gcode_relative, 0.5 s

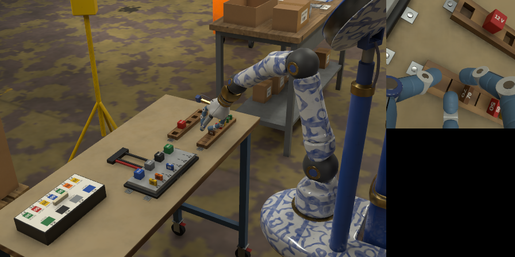R 555 -122 85, 55 0 -84, 0 -100 0, 24, tips 0 -20 146, 17 10 146, -17 10 146. Base. Camera -268 1287 1023, 46 -73 -50, -86 -51 -3

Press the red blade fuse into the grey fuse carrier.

G91 G1 X-2.6 Y-94.0 Z-8.1 A0.3 B0.0 C0.0 S23.5
